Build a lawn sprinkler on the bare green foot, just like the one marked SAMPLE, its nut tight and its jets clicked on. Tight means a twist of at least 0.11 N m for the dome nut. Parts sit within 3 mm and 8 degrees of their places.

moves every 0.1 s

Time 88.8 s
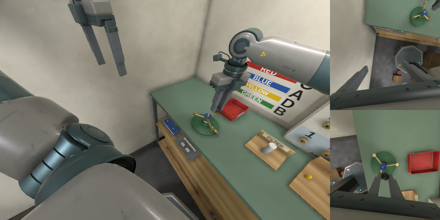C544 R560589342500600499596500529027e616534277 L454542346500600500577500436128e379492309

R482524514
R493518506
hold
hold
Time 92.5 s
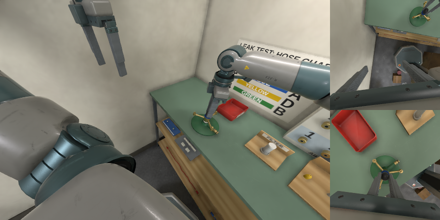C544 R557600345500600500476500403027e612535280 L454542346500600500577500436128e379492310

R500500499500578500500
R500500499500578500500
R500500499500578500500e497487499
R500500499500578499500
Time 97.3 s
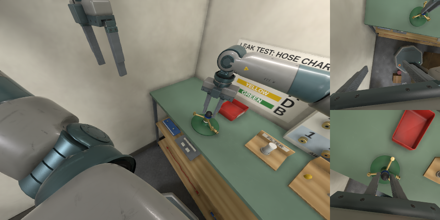C544 R557600344500600500577500437037e613540280 L454542346500600500577500436128e379492310

R500499499500423500500
R500499499500426500500
R500499498500445500500
hold
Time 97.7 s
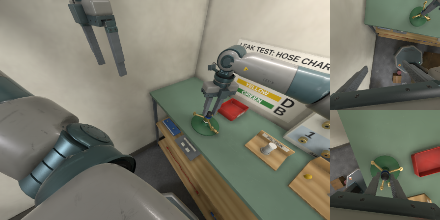C544 R557600344500600500598500520037e613541281 L454542346500600500577500436128e379492310

hold
hold
hold
hold
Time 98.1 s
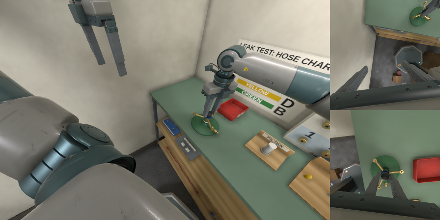C544 R557600344500600500595500531037e613541281 L454542346500600500577500436128e379492310

R500499499500500500463
hold
hold
hold
R500499499500503500500
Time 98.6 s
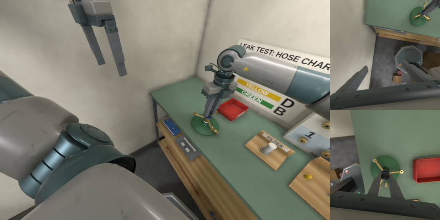C544 R557600344500600499595500531027e612541281 L454542346500600500577500436128e379492310

R500499499500523500500
R500499499500545500500e499494500
R500499499500564500500
R500499499500573500500
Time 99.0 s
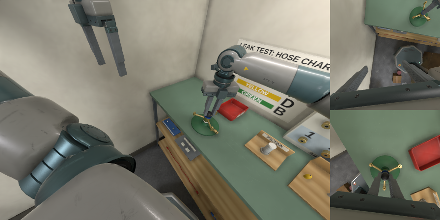C544 R557600345500600500599500486027e612540281 L454542346500600500577500436128e379492310

R500499499500577500500
R500499499500578500500
R500499499500578499500
R500499499500578499500
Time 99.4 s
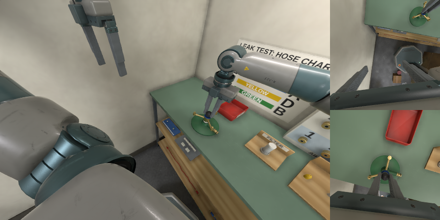C544 R557600345499600500564500423027e613538280 L454542346500600500577500436128e379492310

R500499499500578500500
R500499499500578500500
R500499499500578500500
R500499499500578500500
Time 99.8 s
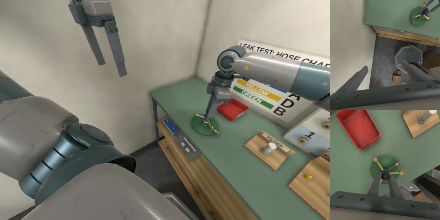C544 R557600345500600500486500401027e613536280 L454542346500600500577500436128e379492310

R500499499500578500500
R500499499500578500500
R500499499500577500500e497490500
R500499499500577500500
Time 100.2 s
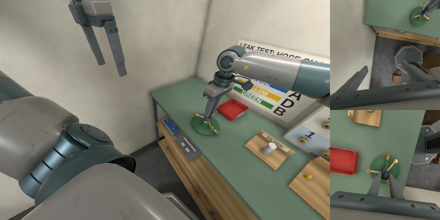C544 R557600345500600500412500453027e612534280 L454542346500600500577500436128e379492310

R500499498500578500500
R500499498500578500500
R500499498500578500500
R500499498500578500500
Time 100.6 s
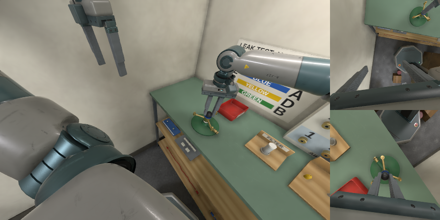C544 R557600345500600500403500524027e611530279 L454542346500600500577500436128e379492310

R500499499500578500500e496485498
R500499499500578500500
R500499499500578500500
R500499499501578500500
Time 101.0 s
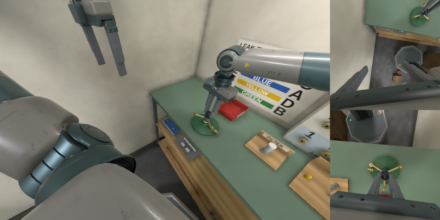C544 R557600345500600499452501588027e610525279 L454542346500600500577500436128e379492310

R500499499501578500500
R500499499500574500500
R500499499500555500500
hold
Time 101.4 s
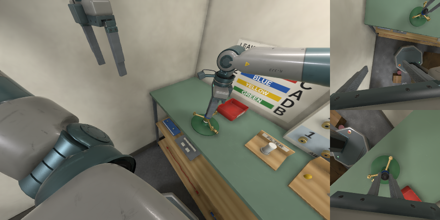C544 R557600345500600499533501594027e609521278 L454542346500600500577500436128e379492310

hold
hold
hold
hold
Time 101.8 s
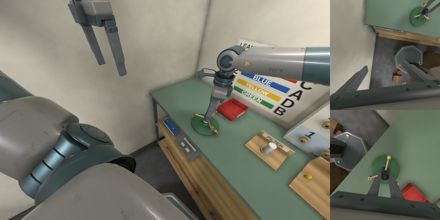C544 R557600345500600499539501592027e609520278 L454542346500600500577500436128e379492310

R500499499501500500515
R500499499501500500510
hold
hold
R500499498500497500500
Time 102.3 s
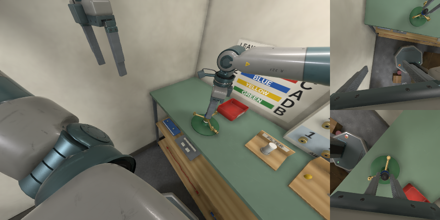C544 R557600345500600500539500592037e609520278 L454542346500600500577500436128e379492310

R500499498500477500500
R500499498500454500500
R500499499500436500500
R501499499500427500500
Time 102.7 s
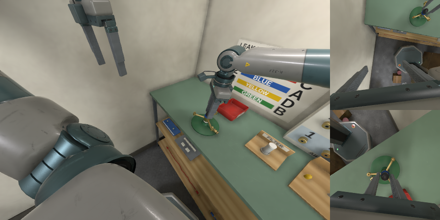C544 R557600344500600500513500599037e610522278 L454542346500600500577500436128e379492310

R500499499500424500500
R500500498500423500500
R500499498501422500500
R500499498501422500500
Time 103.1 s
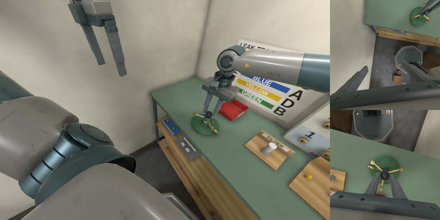C544 R557600344500600500430500571037e611527279 L454542346500600500577500436128e379492310

R500499499501422500500
R500499499500422500500
R500500499500422500500
R500499499500422500500
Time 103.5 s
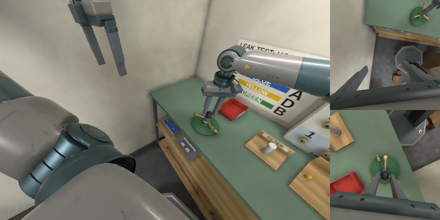C544 R557600345500600500400500495037e612531279 L454542346500600500577500436128e379492310

R500499499500422500500
R500499498500422500500
R500499499500422500500
R500499498500422500500
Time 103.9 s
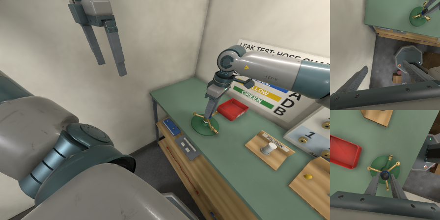C544 R557600345500600500437500423037e612535280 L454542346500600500577500436128e379492310

R500499499500423500500
R500499499500423500500
R500499499500422500500
R500499498500422500500
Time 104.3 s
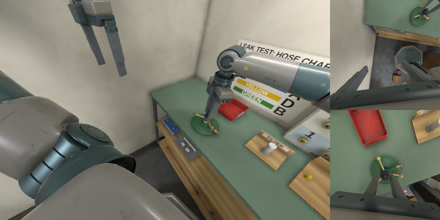C544 R557600345500600500515500401037e612537280 L454542346500600500577500436128e379492310

R500499498500422500500
R500499498500422500500
R500499499500422500500
R500499499500422500500
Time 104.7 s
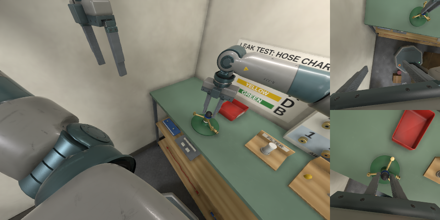C544 R557600344500600500583500445037e613540281 L454542346500600500577500436128e379492310

R500499499500422500500
R500500498500426500500
R500500498500446500500
R500499499500468500500
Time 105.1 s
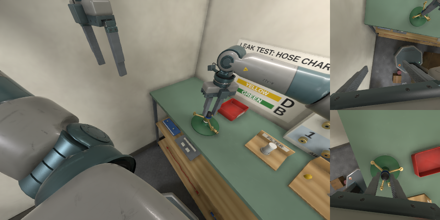C544 R557600344500600500598500520037e613542281 L454542346500600500577500436128e379492310

hold
hold
hold
hold
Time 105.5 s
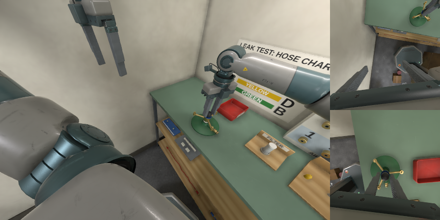C544 R557600345500600500595500531037e612542281 L454542346500600500577500436128e379492310

R501499498500500500463
hold
hold
hold
R500499498500504500500
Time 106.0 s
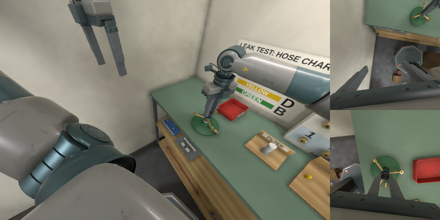C544 R557600344500600500595500531027e612542281 L454542346500600500577500436128e379492309

R500499498500523500500
R500499498500546500500e499494500
R500499498500564500500
R500499498500573500500
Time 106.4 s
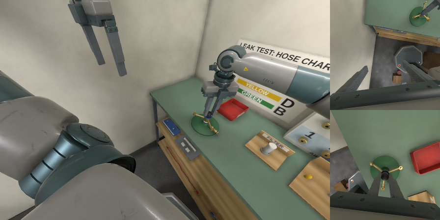C544 R557600345500600500600500495027e612540281 L454542346500600500577500436128e379492309

R500499498500576500500
R500499498500578500500
R500499498500578500500
R500499498500578500500
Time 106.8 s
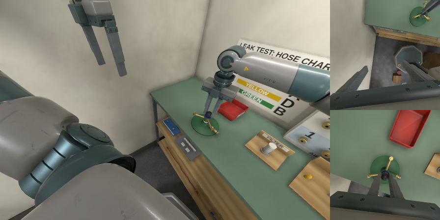C544 R557600344500600500564500423027e613538280 L454542346500600500577500436128e379492309

R500499498500578500500
R500499498500578500500
R500499499500578500500
R500499499500578500500
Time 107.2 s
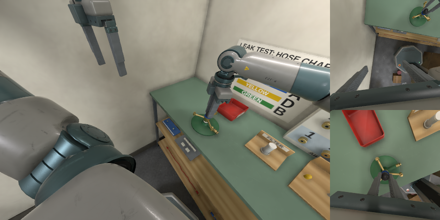C544 R557600344500600500486500401027e613536280 L454542346500600500577500436128e379492310

R500499499500578500500
R500499499500578500500
R500499499500578500500
R500499499500578500500
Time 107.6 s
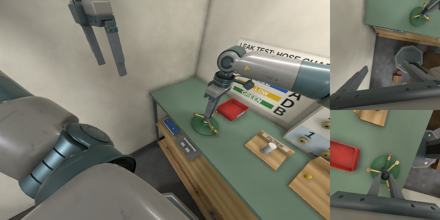C544 R557600345500600500417500444027e612534280 L454542346500600500577500436128e379492310

R500499499500578500500e496487500
R500500499500578500500
R500500499500578500500
R500500499500578500500
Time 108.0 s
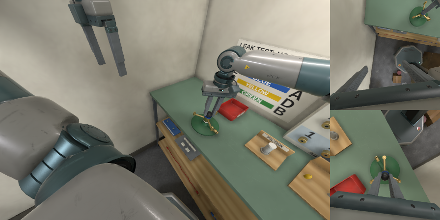C544 R557600345500600500403500524027e612530279 L454542346500600500577500436128e379492310

R500500499500578500500
R500500499500578500500
R500500499500578500500
R500500499500578500500
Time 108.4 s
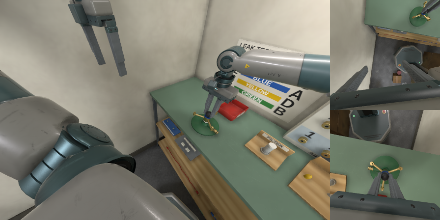C544 R557600345500600500453500588027e611526279 L454542346500600500577500436128e379492310

R501500499500578500500
R501500499500574500500
R501500499500554500500
R501499499500532500500
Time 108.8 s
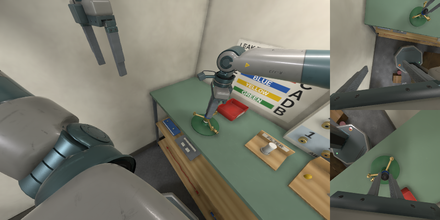C544 R557600345500600500522500598027e610522278 L454542346500600500577500436128e379492310

hold
hold
hold
hold
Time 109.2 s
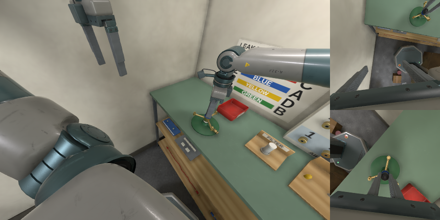C544 R557600345500600500540500592027e609521278 L454542346500600500577500436128e379492310

R500499498500500500515
R500499498500500500510
hold
hold
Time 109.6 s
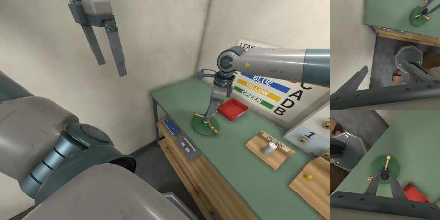C544 R557600344500600500540500592037e609521278 L454542346500600500577500436128e379492310

R500499499500496500500
R500499499500477500500
R500499499500454500500
R500499499500436500500
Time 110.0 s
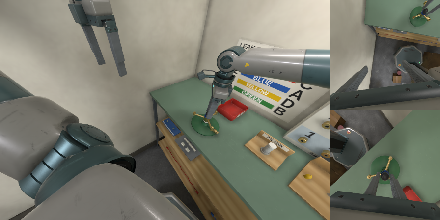C544 R557600344500600500522500598037e610522278 L454542346500600500577500436128e379492310

R500499499500427500500
R501500498500424500500
R500499499500422500500
R500500498500422500500
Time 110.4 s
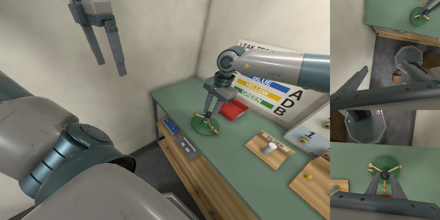C544 R557600344500600500446500584037e611527279 L454542346500600500577500436128e379492310

R500499499500422500500
R500499499501422500500
R500499499501422500500
R500499499501422500500
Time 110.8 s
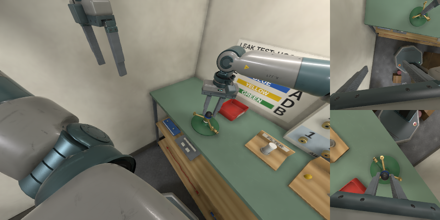C544 R557600345500600500404500526037e612531279 L454542346500600500577500436128e379492310

R500499498500422500500
R500500498500422500500
R500499499500422500500
R500499499500422500500
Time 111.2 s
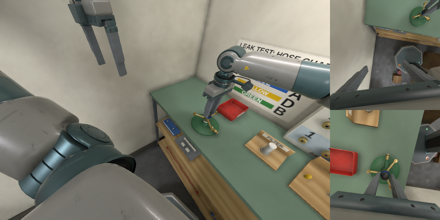C544 R557600345500600500416500446037e612535280 L454542346500600500577500436128e379492310

R500499499500423500500
R500499499500423500500
R500499498500422500500
R500499498500422500500
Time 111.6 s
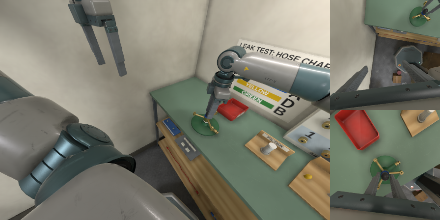C544 R557600345500600500494500400037e613537280 L454542346500600500577500436128e379492310

R500499498500422500500
R500499499500422500500
R500499499500422500500
R500499499500422500500
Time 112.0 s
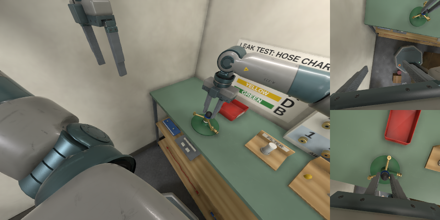C544 R557600345500600500570500429037e613540281 L454542346500600500577500436128e379492310

R500499499500422500500
R500500498500422500500
R500500498500426500500
R500499498500446500500
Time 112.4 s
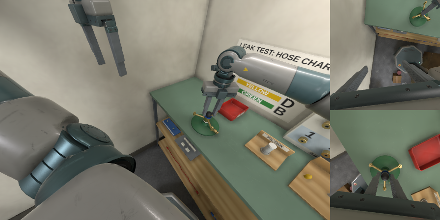C544 R557600344500600499600500504037e613542281 L454542346500600500577500436128e379492310

R500499499501468500500
hold
hold
hold
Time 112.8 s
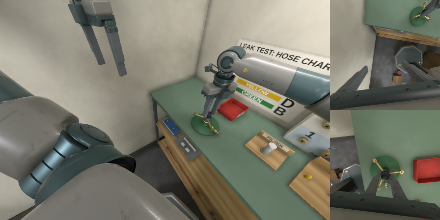C544 R557600344500600500595500531037e613542281 L454542346500600500577500436128e379492310

hold
R500499499500500500463
hold
hold
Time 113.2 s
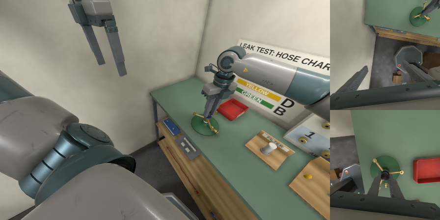C544 R557600345500600500595500531028e613542281 L454542346500600500577500436128e379492310

hold
R500499498500504500500
R500499498500523500500e499494500
R500499498500546500500
R500499498500564500500
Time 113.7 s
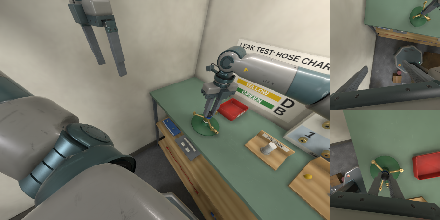C544 R557600345500600500599500513027e613541281 L454542346500600500577500436128e379492309

R500499498500573500500
R500499498500576500500
R500499498500578500500
R500499498500578500500
